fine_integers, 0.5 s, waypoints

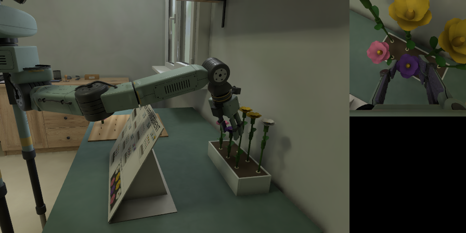R 928 -230 172, 41 23 -88, 46 -89 -1, 48. Base. Camera 566 -929 465, 20 93 -31, 98 -21 2
92753,-22993,17195,-28466,-6953,-7014,4835,0,0,0

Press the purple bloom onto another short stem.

92825,-23012,17159,-28553,-7011,-7030,6335,-1,-10,0
